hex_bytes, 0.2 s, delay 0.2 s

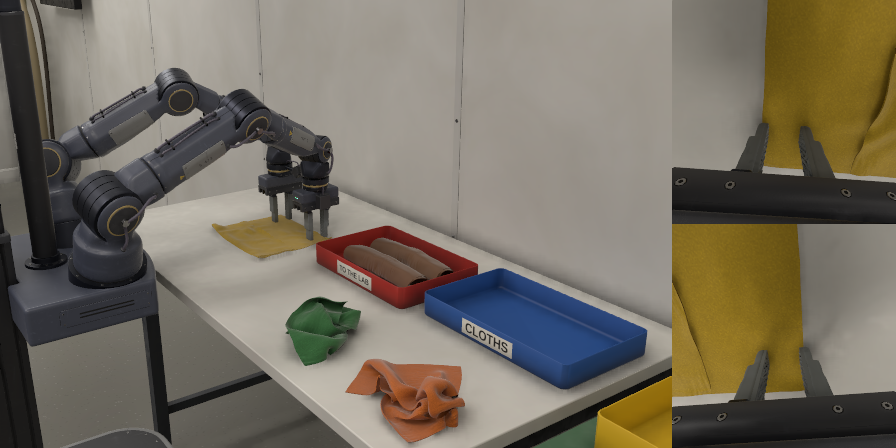R -62 691 1918, 0 100 0, 83 0 55, 32. L -161 691 2063, 0 100 0, -83 0 -56, 32. Base. Camera 1504, -1 33 94, 100 2 0

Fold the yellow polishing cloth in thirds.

7FD7EB808800800800C6B802811802800800800CD0800800800
